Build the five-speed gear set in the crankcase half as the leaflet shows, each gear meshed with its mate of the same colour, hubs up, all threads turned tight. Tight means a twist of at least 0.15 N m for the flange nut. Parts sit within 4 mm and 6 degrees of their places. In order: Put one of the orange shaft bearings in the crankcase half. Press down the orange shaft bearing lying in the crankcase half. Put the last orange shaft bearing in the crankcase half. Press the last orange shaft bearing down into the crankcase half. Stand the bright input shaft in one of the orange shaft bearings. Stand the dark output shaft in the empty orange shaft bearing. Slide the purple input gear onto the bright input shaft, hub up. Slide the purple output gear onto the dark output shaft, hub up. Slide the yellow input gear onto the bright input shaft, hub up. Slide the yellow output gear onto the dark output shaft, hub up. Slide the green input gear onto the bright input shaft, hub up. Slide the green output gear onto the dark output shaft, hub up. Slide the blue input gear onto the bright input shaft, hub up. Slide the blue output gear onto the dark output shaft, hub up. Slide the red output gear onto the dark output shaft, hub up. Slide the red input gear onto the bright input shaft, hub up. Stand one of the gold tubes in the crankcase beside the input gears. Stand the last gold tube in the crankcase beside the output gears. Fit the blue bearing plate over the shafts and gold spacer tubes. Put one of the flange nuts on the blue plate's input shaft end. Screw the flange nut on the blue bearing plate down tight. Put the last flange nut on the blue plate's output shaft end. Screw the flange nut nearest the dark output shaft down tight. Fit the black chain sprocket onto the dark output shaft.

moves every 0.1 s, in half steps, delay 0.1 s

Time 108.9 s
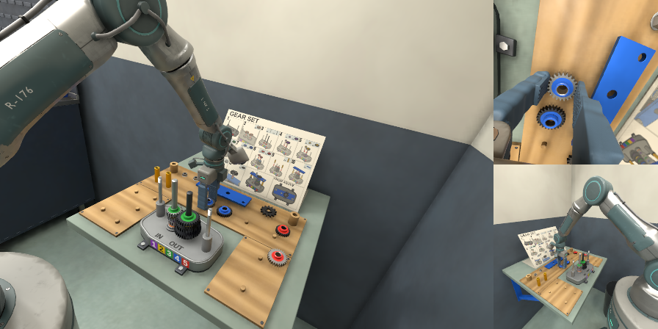C528 R491630418502600507542493590044e453496358

R497428495
R492396488
R489386479
R485384471500502500500
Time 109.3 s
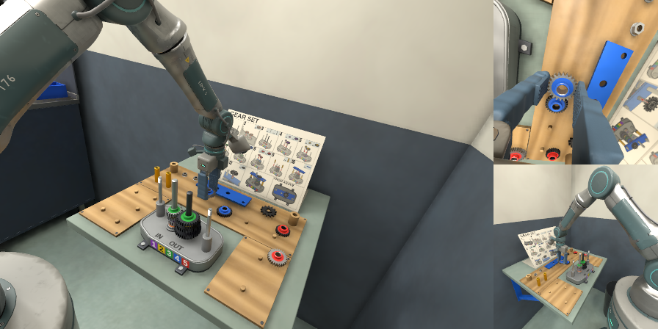C528 R490616417502600507542492590044e449490353

R482388460
R475394449499504502500
R471400440
R466412427499504502500
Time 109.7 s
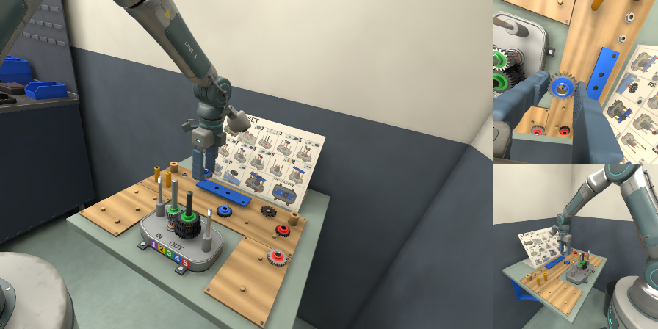C528 R486594409502600508544492590044e441477340

R462426416498506499500
R456446405498506499500
R453466402499506502500
R457490412499506502500
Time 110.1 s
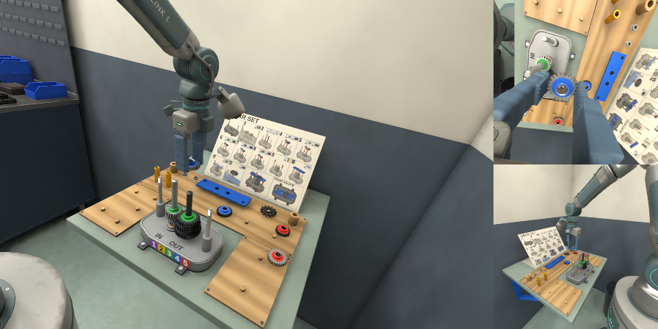C528 R478581391503600508547492588044e430467322

R467506431
R481510462497502500500
R492504485
hold
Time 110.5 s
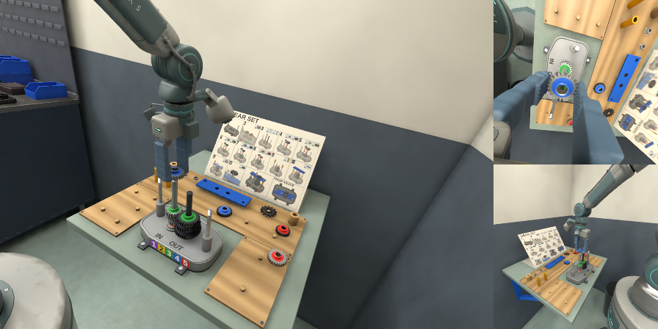C528 R473581380503600507549492587044e424463312

hold
hold
R497506497
R497518497
R497524497
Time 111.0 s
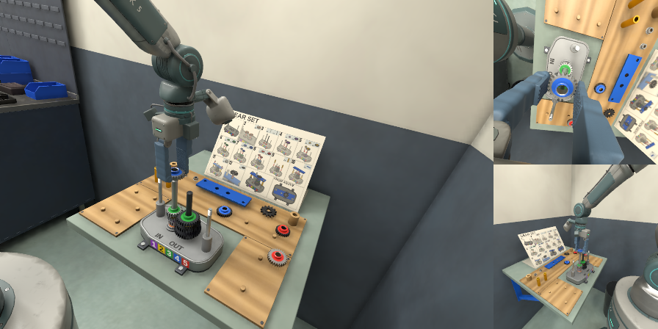C528 R473582380503600507549493587044e424463312

R498528496
R498544499
R498564499
R498576499
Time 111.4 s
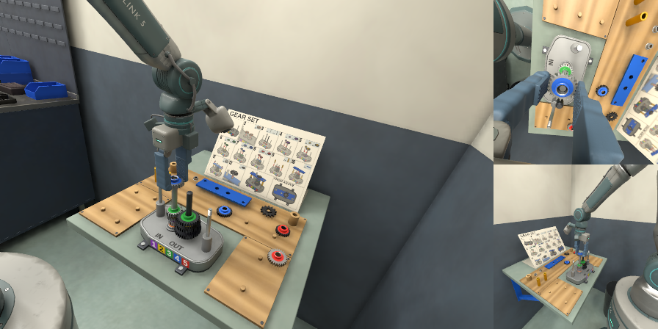C528 R473589380503600507549493587044e427465316

R497572497
R497554497
R497536497
R497514497
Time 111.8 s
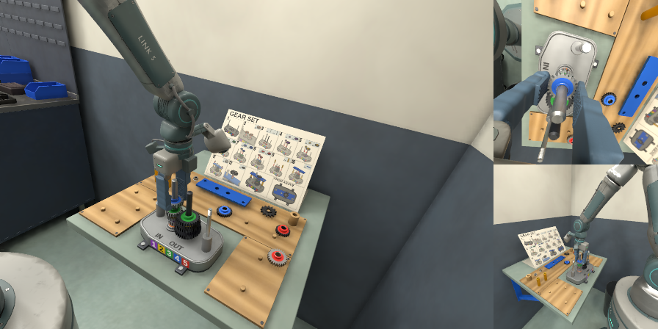C528 R473604380503600506549493587044e433468324

hold
hold
R497498497
R498498499500500500510
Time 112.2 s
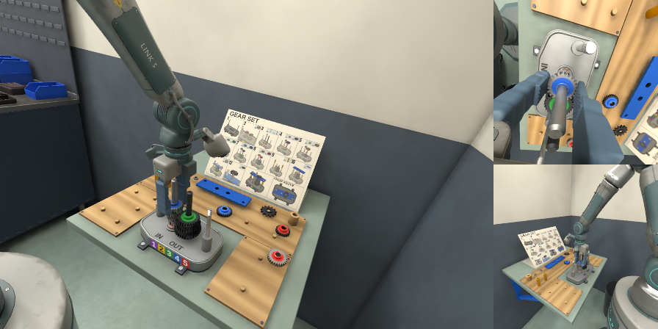C528 R472606380503600507549493587044e434469326

hold
hold
R497498497
hold
hold
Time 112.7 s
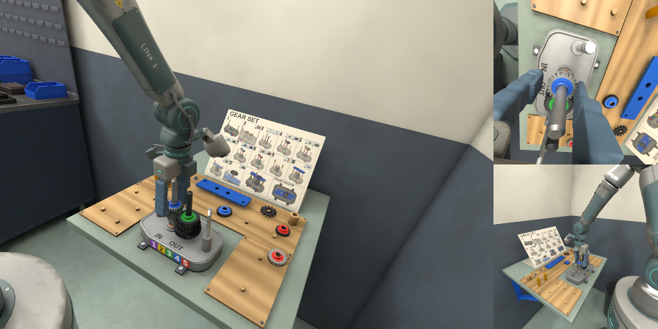C528 R473606380503600507549493587054e434469326

hold
R499496502
R500490503
R500462503
R502430501
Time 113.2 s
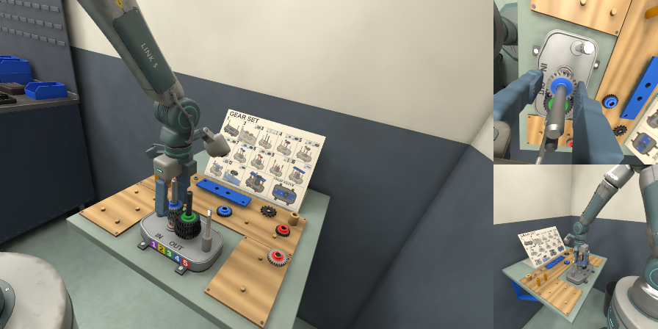C528 R473606380503600507549493587054e434469326

R502402501
R505394504500500500507
R518398516500498500500
R532414531500496500500
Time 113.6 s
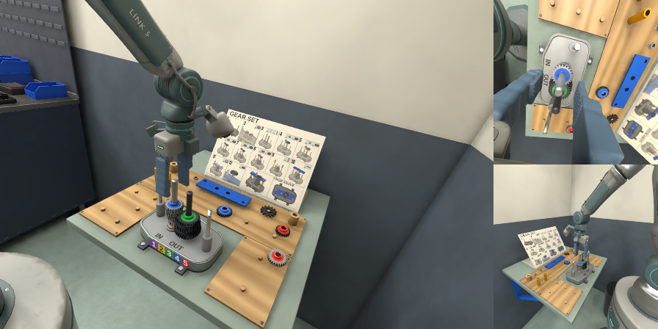C528 R473589381503600507549492587054e427465317

R553454549500494500500
R566496561500492500500
R571536565500492500500
R568558562500494500500
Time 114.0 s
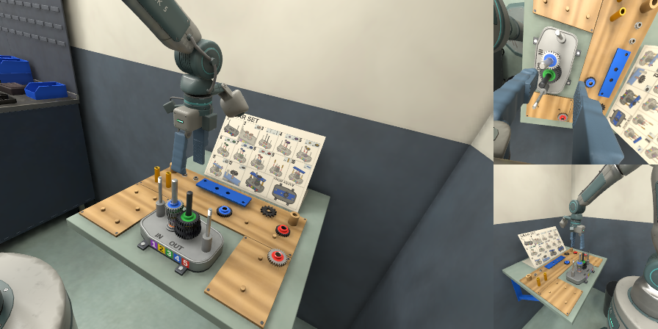C528 R483578390503600507546493589061e431467320

R560574556501494498500
R554582550501494498500
R550590546501494498500
R547596541501494498500
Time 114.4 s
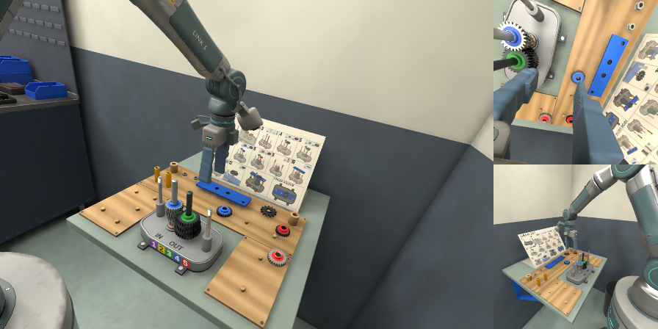C528 R496592402502600506542494591061e444476335

R539602534
R532600528503498497500
R520590517503498497500
R509572508
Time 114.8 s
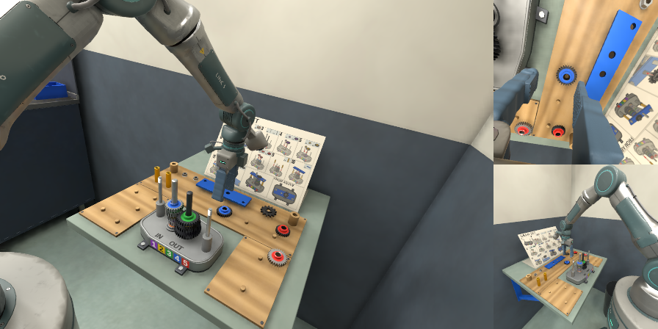C528 R505612410502600506539493592061e455489348

R503540503
R500514500
hold
R497498497
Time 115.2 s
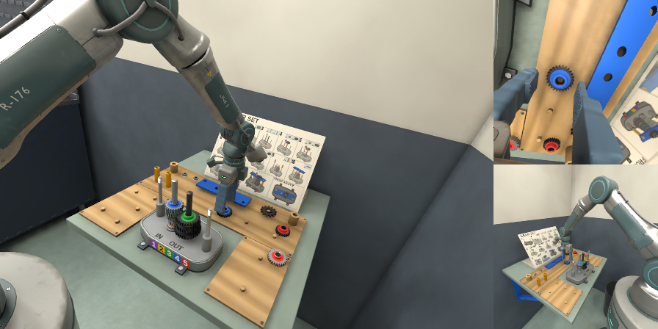C528 R506622411502600507538493592061e459494352

hold
hold
R498516499
R498532499
R498538499
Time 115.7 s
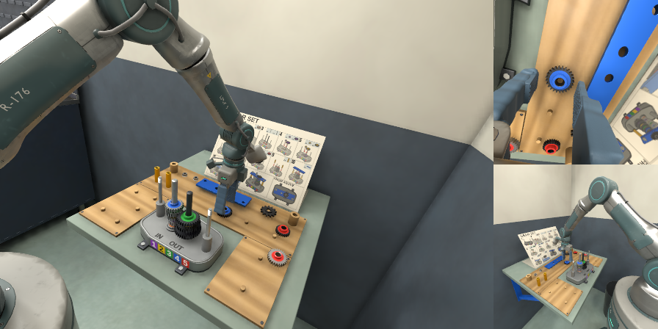C528 R506625411502600507538492592061e459495352

R498526499
R497512495
R495502493
hold
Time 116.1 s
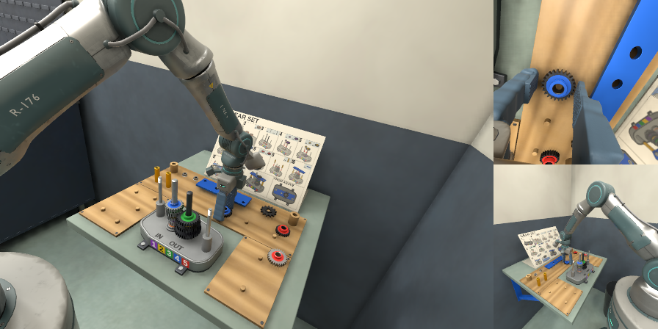C528 R506630411502600507538492592061e461498354

hold
R498496499500500500476
hold
hold
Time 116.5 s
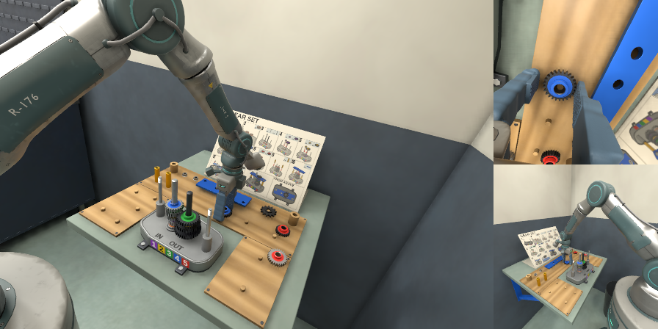C528 R506630411502600507538492592051e461498354

hold
hold
hold
R498464499
R497430497
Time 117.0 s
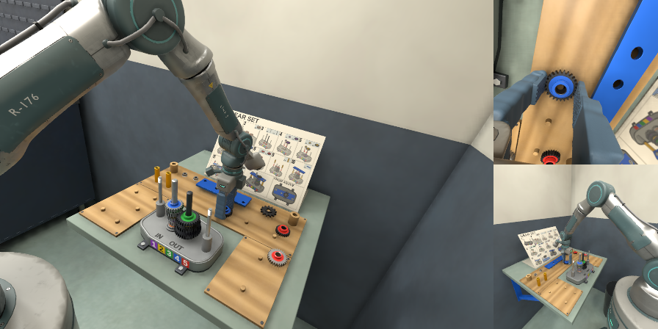C528 R506630411502600507538493592048e461498354

R495398493
R491388486
R484384478
R478388467
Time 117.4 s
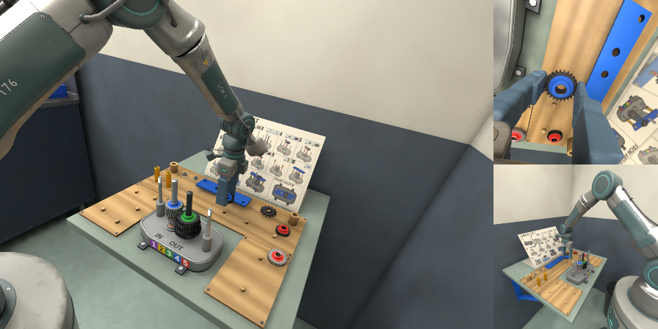C528 R505613410503600508538492592048e455489347

R469398454
R461408442
R451426428
R445442417
